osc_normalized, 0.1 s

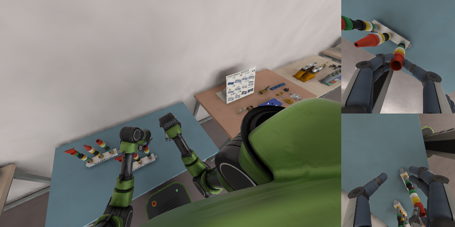R 434 -172 1073, -12 4 -99, -94 31 13, 45, tips 0 -32 145, 12 31 147, -12 31 147. L 424 -6 1069, -6 13 -99, 42 -90 -14, 16, tips 0 16 143, 12 -16 146, -12 -18 145. Base. Camera 100 -33 1788, 55 -26 -79, -43 -90 0

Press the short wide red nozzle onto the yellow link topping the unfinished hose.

[0.000, 0.000, 0.000, 0.000, 0.000, 0.000, 0.28, 0.000, 0.000, 0.000, 0.000, 0.000, 0.000, 0.000, 0.000, 0.000, -0.001, -0.001, -0.026, 0.000, 0.000, 0.000, 0.99, 0.000, -0.006, -0.008, 0.000, 0.000, 0.000, 0.000, 0.000, 0.000, 0.000, 0.000, 0.000]
